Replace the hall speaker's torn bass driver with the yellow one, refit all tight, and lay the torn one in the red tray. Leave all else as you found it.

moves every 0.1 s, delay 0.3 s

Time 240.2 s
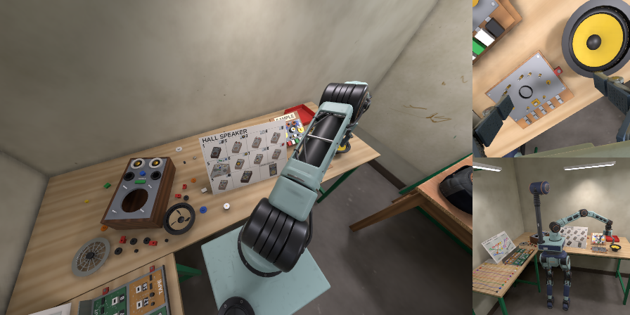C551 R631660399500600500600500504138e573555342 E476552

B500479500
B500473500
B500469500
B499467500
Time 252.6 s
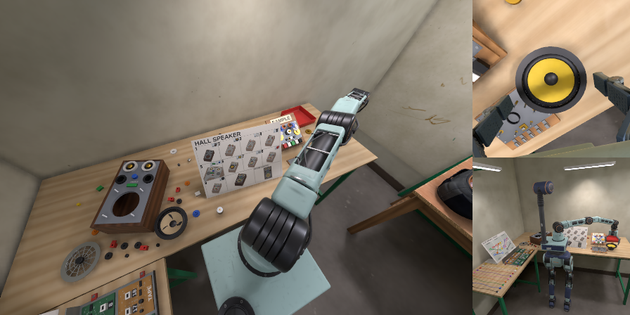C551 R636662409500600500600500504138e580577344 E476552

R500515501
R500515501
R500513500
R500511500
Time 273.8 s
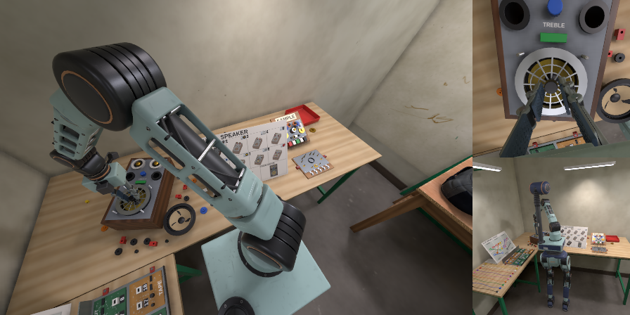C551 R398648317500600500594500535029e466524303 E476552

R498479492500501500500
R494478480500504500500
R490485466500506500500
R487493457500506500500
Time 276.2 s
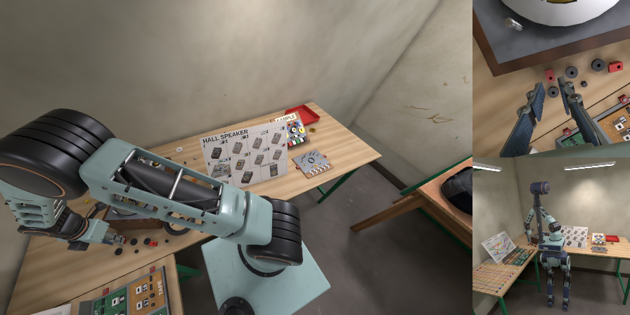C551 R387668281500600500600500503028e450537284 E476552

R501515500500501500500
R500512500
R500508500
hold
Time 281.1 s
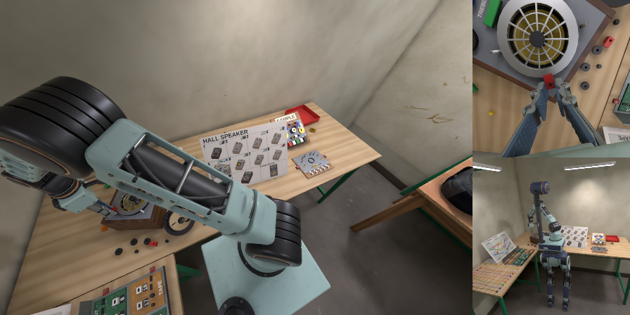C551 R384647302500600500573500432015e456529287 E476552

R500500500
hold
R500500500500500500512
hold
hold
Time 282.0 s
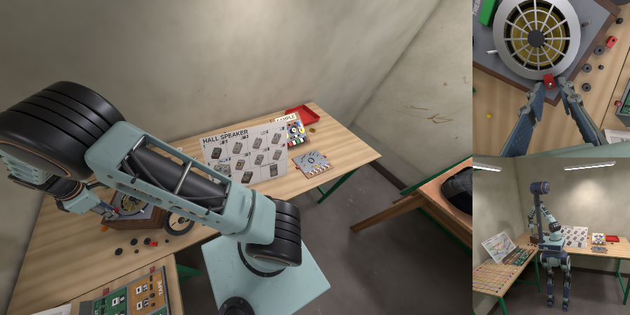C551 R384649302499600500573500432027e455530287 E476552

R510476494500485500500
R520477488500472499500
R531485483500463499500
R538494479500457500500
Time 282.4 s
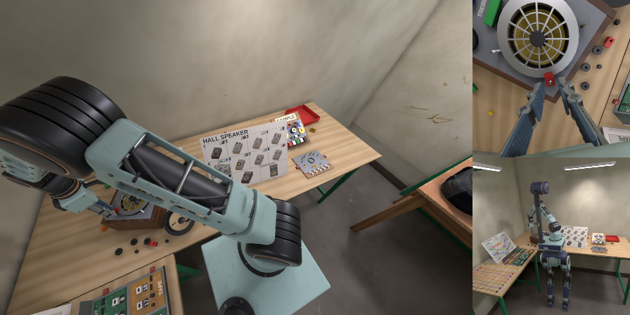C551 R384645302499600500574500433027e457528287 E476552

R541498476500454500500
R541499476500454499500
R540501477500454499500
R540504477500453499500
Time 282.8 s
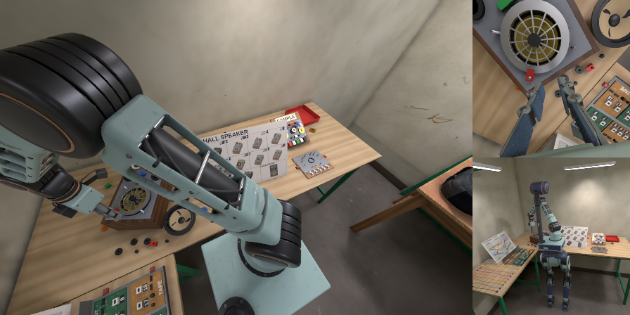C551 R397639295499600500598501480027e468517287 E476552

R536514479500453499500
R529527483500454499500
R517538490500454499500
R506543497500456499500
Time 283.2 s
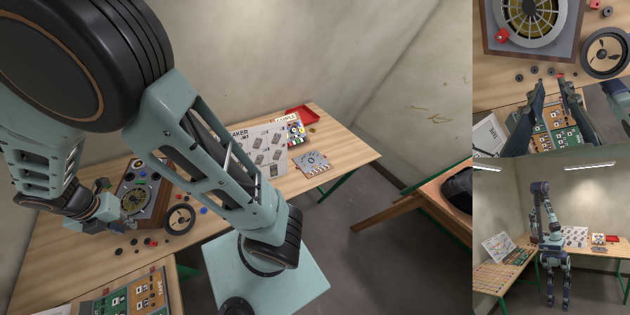C551 R414639285499600500587501548027e479509287 E476552

R501542500500460499500
R500537500500465500500
R500530500500475500500e481520512
R500523500500486500500
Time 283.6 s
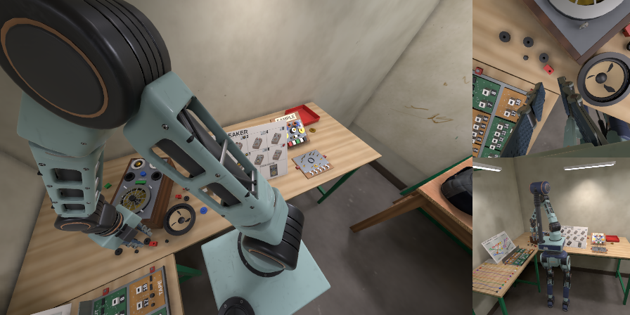C551 R423651280499600500544500590027e474513291 E476552

R499512500500494500500
R500503500
hold
hold
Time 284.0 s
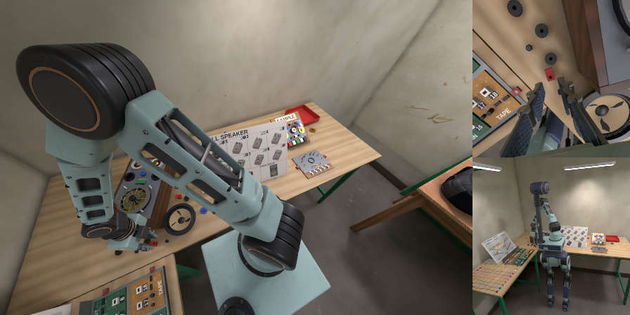C551 R423667280500600500498500600027e465522296 E476552

R500505500
R500511500500501501500
R500515500500502501500
R500516500500502500500
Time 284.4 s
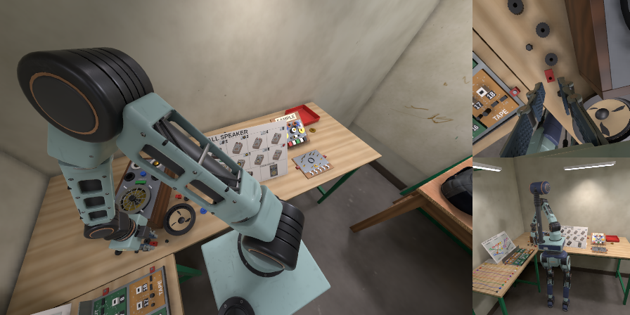C551 R423668280500600500496500600027e465523296 E476552

R500514500
R500510501
R500505500
hold
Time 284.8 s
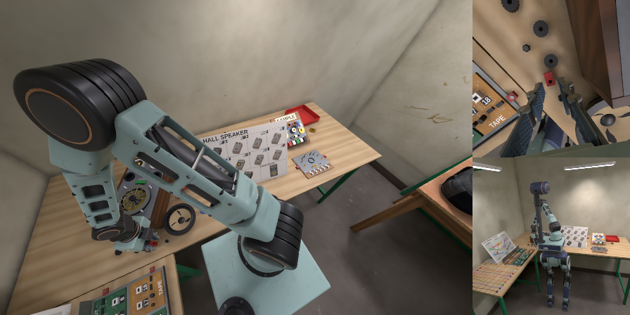C551 R423674280500600500498500600027e461526295 E476552

hold
hold
R500500500500500500484
hold
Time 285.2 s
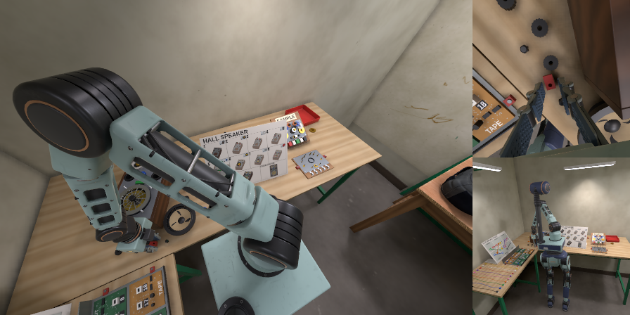C551 R423677280500600500498500600027e459528294 E476552

hold
hold
R500495500
R500488500500500500494
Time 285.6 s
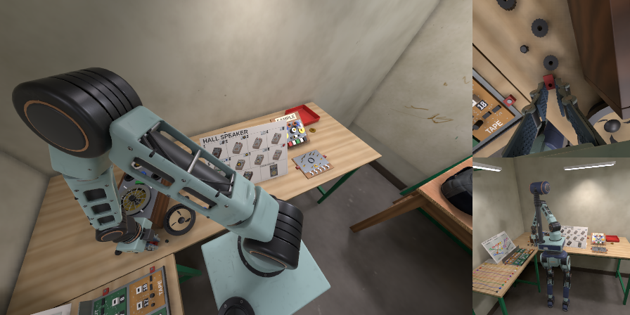C551 R423677280500600500498500600016e459528294 E476552

R501481500
R501476500
R500479500
R499490500
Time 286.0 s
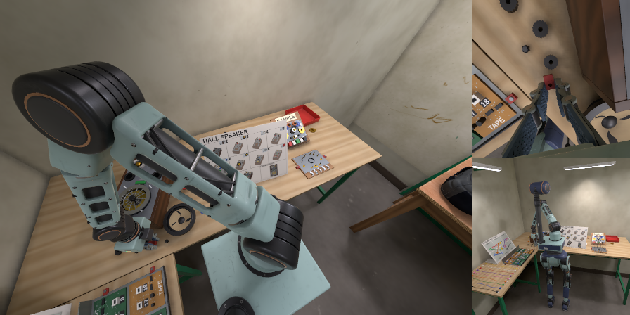C551 R423673280500600500498500600015e461526294 E476552

hold
hold
hold
R500488500500503500500
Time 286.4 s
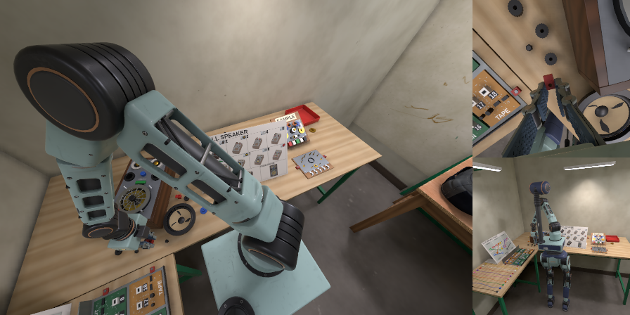C551 R423667280500600500498500600015e466521295 E476552

R500475500500507500500
R501465500500513500500
R500460500500517500500
R499456502500520499500
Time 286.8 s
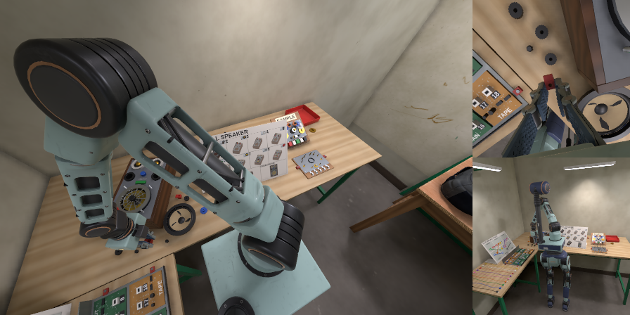C551 R423663280500600500502500600015e467520295 E476552

R497456507499521499500
R492464519499522500500
R487476531500521500500
R485488538500520499500
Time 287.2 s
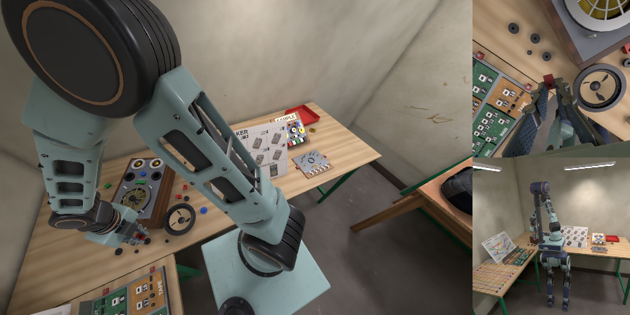C551 R423645281500600500528500596015e478511292 E476552

R485497538500519499500
R487503532500516500500
R490506525501512501500
R494509515501507501500
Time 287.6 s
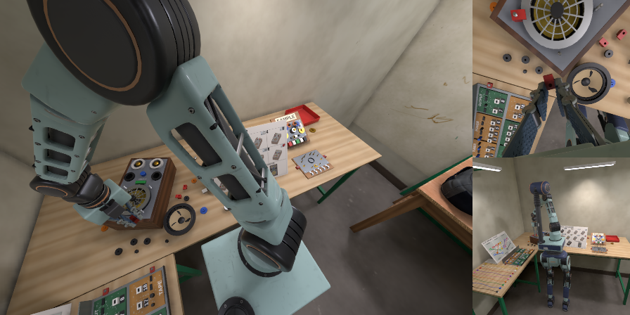C551 R417636294500600500556500583015e484508293 E476552

R497510507
R499508502
hold
hold
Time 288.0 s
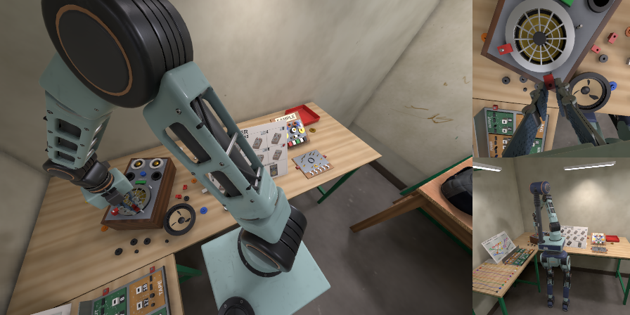C551 R413638303500600500568500573015e480511297 E476552

hold
R501503500
R501506500
R501507500
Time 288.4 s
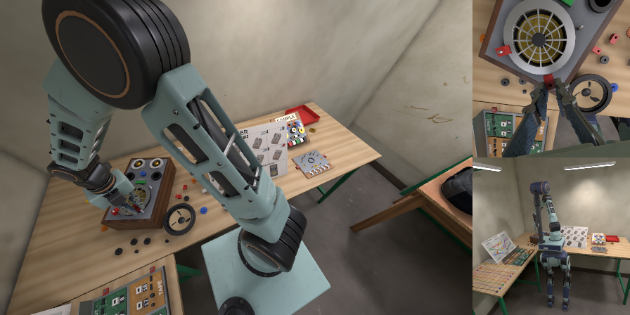C551 R413641303500600500568500573015e479512298 E476552

R500506500
R500504499
hold
hold
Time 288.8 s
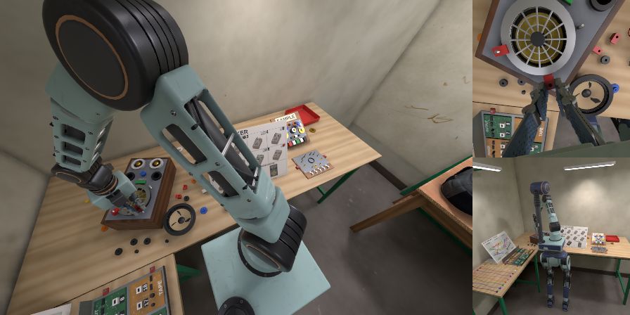C551 R413643303500600500568500573015e478513298 E476552

hold
R501507500
R501513500
R501515500
R501512499
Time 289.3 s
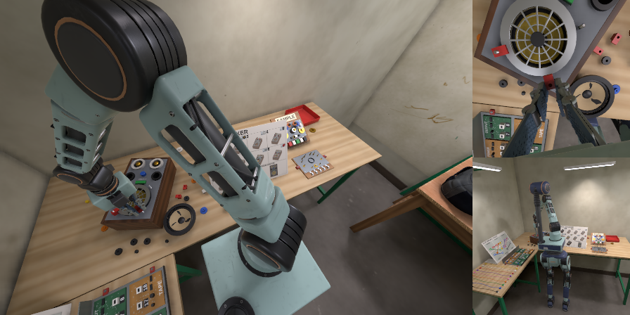C551 R413644303499600500568500573015e477513298 E476552

hold
R501502499
hold
hold
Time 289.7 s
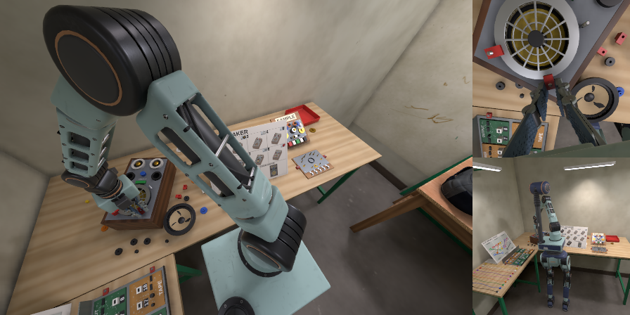C551 R413648303499600500568500573015e475516299 E476552

R501500500500500499513
hold
hold
hold
R499498500
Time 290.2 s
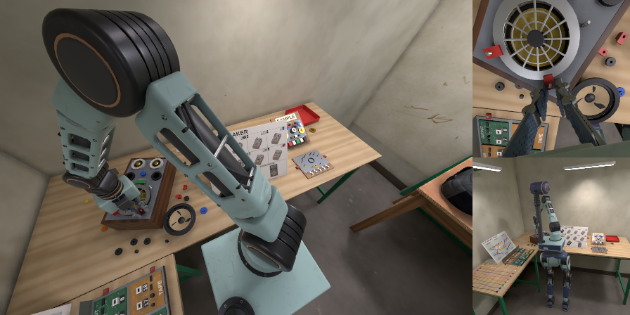C551 R413649303500600500568500573015e474516299 E476552

R499490500
R501481501500499500500
R508476509500494500500
R516477519500489500500
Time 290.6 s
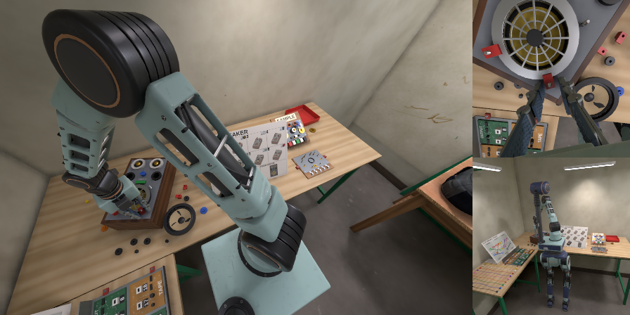C551 R413649303500600500568500573028e474516299 E476552

R524484530499485500500
R529494536499483500500e525494518
R531499539500482500500e523497518
R531503539500482499500e521498517
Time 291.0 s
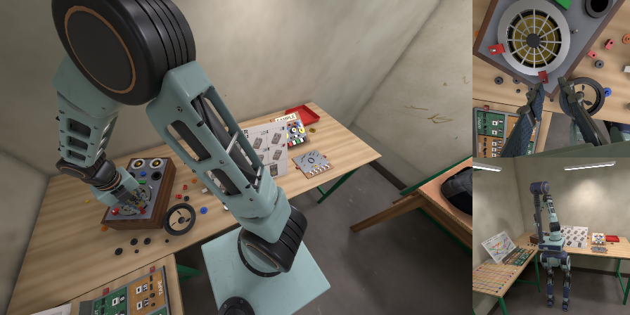C551 R417640308500600500561500579028e482511299 E476552

R528513534500482499500e513503519
R523525530501481500500e505509523
R515538519501482500500
R506544507500483500500
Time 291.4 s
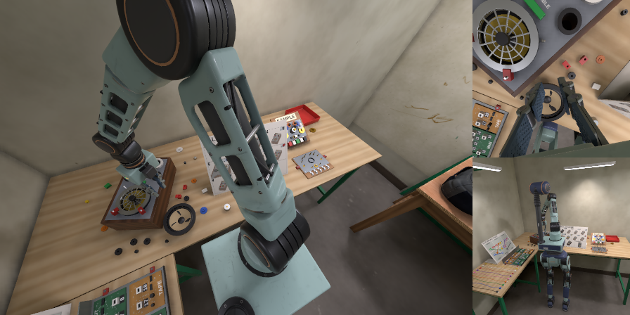C551 R428638322500600500542501591028e492509307 E476552

R501543501501484499500
R500538500501486500500
R500530500501491500500
R500523500500495500500
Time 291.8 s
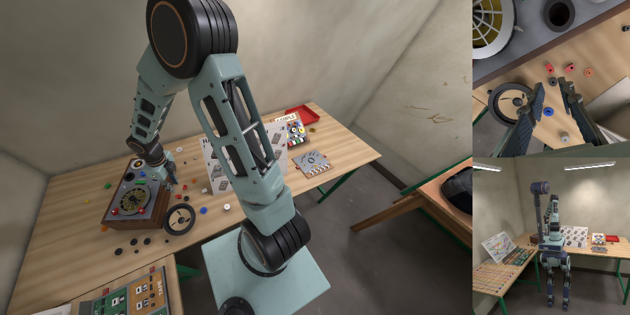C551 R436653332500600499512501599028e490516318 E476552

R499512500
hold
hold
hold
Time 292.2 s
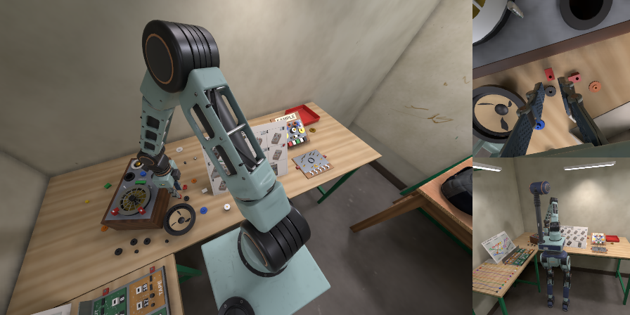C551 R436667332500600499497501600028e483524323 E476552

hold
R500506500
R500511500
R500515500
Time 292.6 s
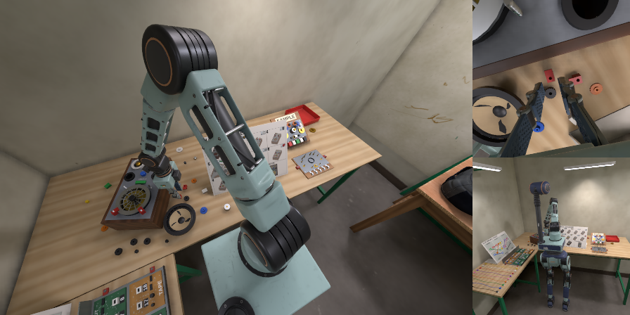C551 R436668332500600500497500600028e483524323 E476552

R500515500
R500513500
R500510500
R501506500
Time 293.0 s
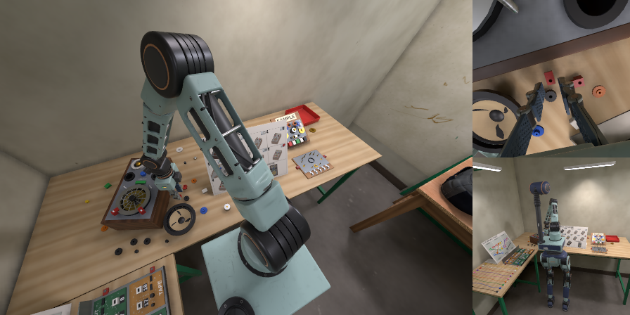C551 R436672332500600499497501600028e480527324 E476552

hold
hold
R499499500501500500483
hold
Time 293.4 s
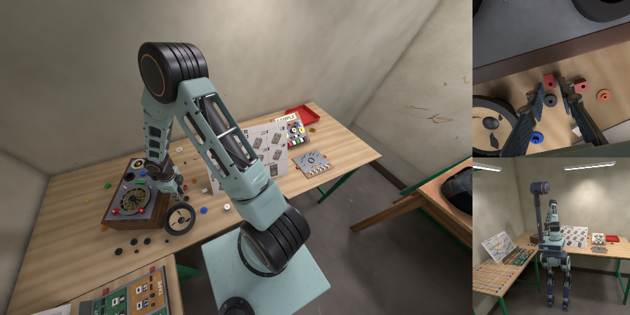C551 R437677332500600499497501600028e478530325 E476552

R500500500
hold
R500499500
R500492500
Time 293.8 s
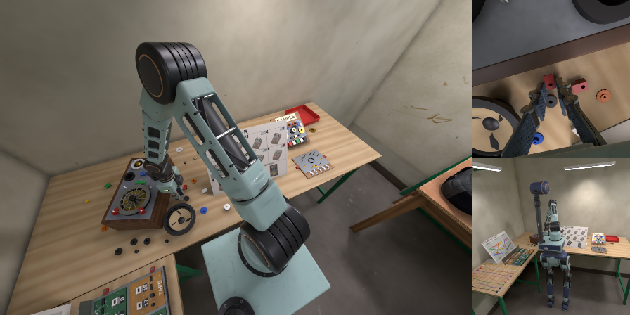C551 R436676332500600500497500600015e477529324 E476552

R500484500500500500495
R500478500
R501477500
R500485499499500500500
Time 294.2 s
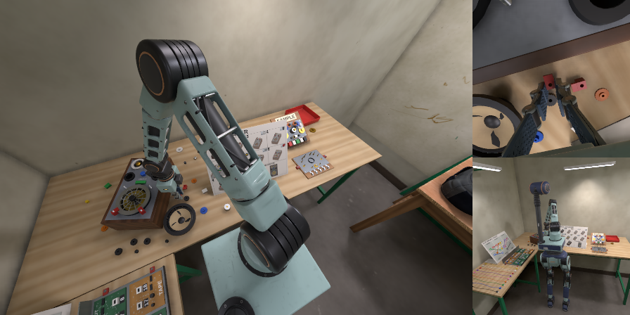C551 R436675332500600500497500600015e478528324 E476552

R500495500
hold
R500500500
hold
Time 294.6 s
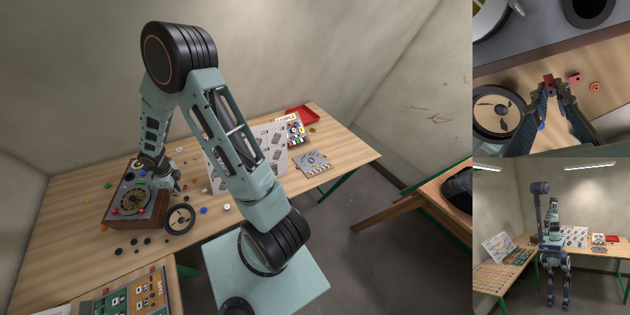C551 R436667332500600500497500600015e483523322 E476552

hold
hold
R500488500500497500500
R500476500500493500500
R500465500500487500500
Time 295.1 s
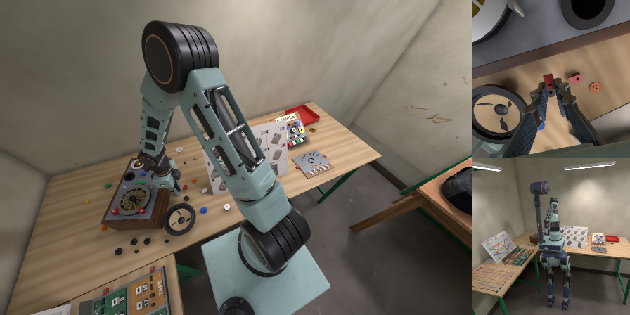C551 R436667332500600500497500600015e483523322 E476552

R499460500500482500500
R498456500500479500500
R493456500499477500500
R480465500499477499500
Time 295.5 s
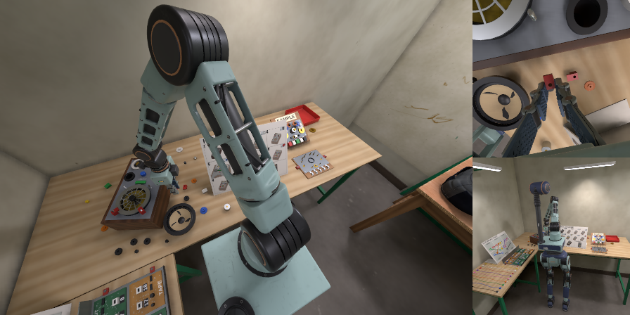C551 R436657332500600500486500599015e489518320 E476552

R467475501500478499500
R460488500500479500500
R461498500500481500500
R467504501500484501500
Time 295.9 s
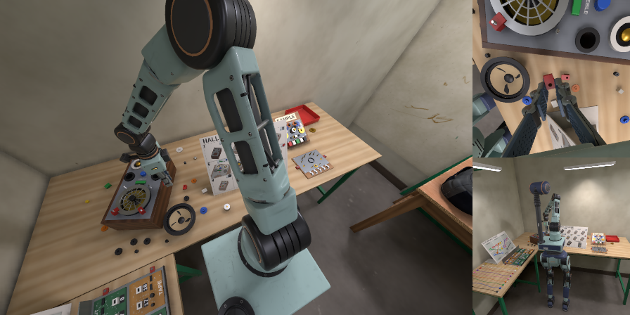C551 R432639332500600500454500589015e497512318 E476552

R474506501500487501500
R485509500500493501500
R494511500
R498507500
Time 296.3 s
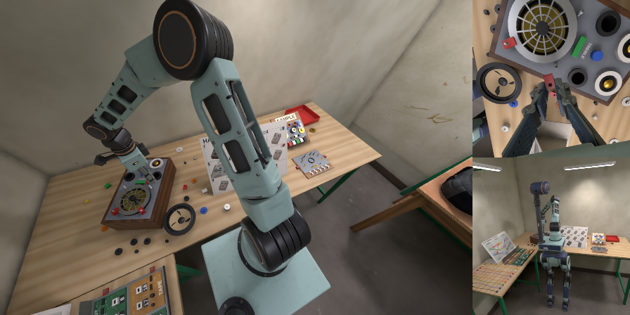C551 R416637332501600500431501572015e489519322 E476552

hold
hold
R500503500
R499507500
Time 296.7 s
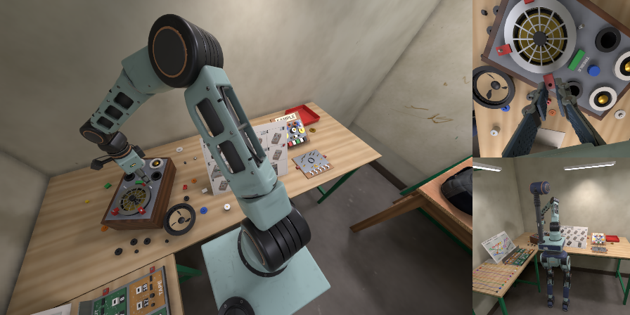C551 R412640332500600500427500568015e486523324 E476552

R499508500
R499506500
hold
R500501500
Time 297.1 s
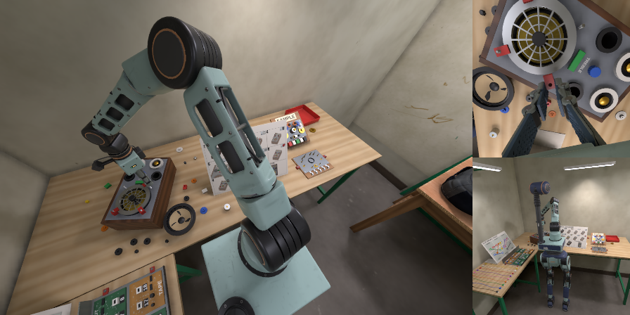C551 R412642332500600500427500568015e485524324 E476552

hold
hold
R500506500
R500513500
R500514500
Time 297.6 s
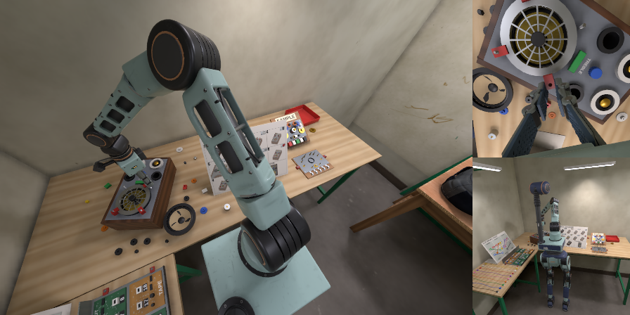C551 R412644332500600500427500568015e484524325 E476552

R500511500
R500506500e499504504
Re501502503
hold
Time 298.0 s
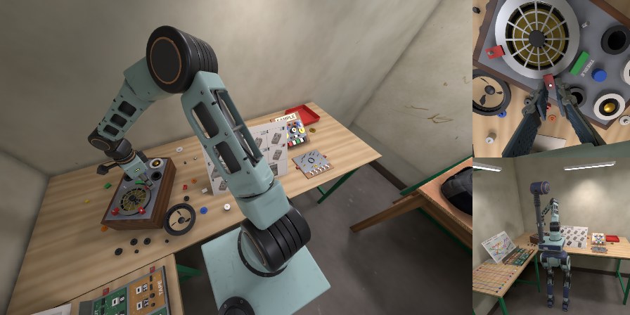C551 R412648332500600499427500568015e483526326 E476552

hold
R500501500500500500512
hold
hold
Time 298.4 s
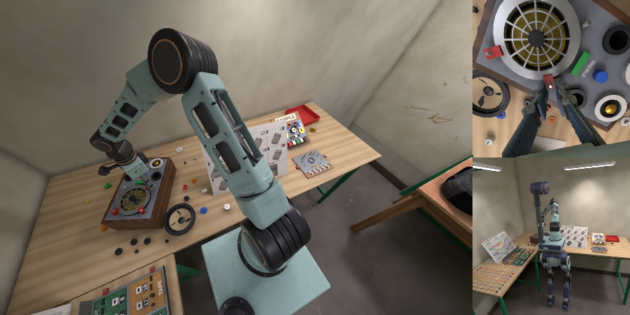C551 R412649332500600500427500568015e483527327 E476552

hold
R500494500
R500483500
R506476504500510500500
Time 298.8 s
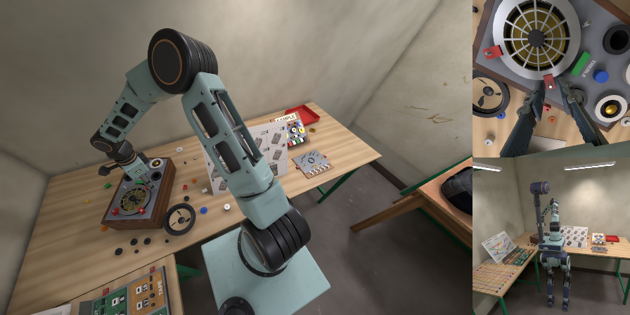C551 R412649332500600500427500568027e483527327 E476552

R517475509500528500500
R527481514500542500500
R533490517500548500500
R536498519499550499500
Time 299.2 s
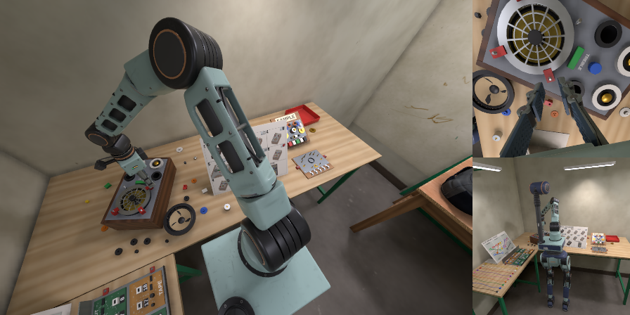C551 R414642333500600500435500576027e485524325 E476552

R537502519499550499500
R534509518500549500500
R528519515500549500500
R519530510500550499500
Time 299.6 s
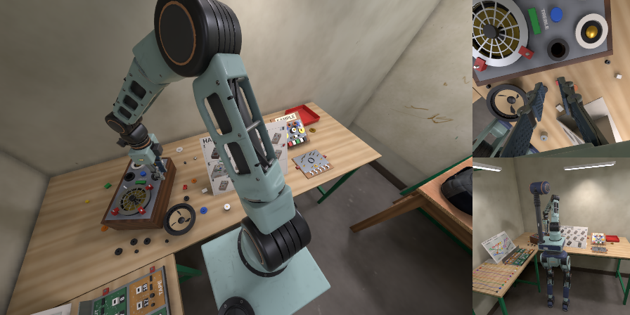C551 R426638340500600500493500600027e493515319 E476552

R509538505500550499500
R503540501500549500500
R501539500500548500500
R500535501501540500500
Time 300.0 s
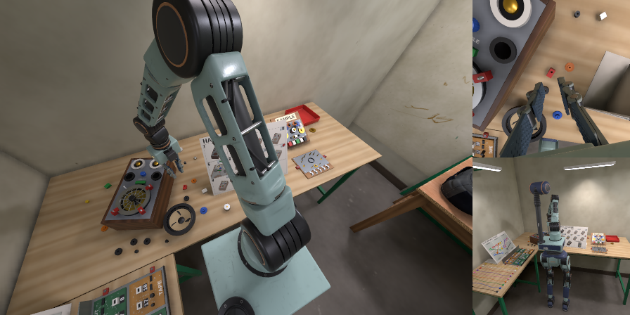C551 R439648347500600500570500571027e493514317 E476552

R499529501501527500500
R500519500500514500500
R501508500500505500500
hold
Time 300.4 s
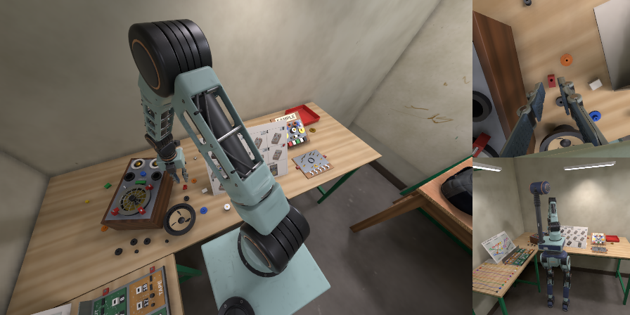C551 R439665347500600500599500515027e481522318 E476552

R500500499
hold
R500503500500500500500
R500508500500501500500
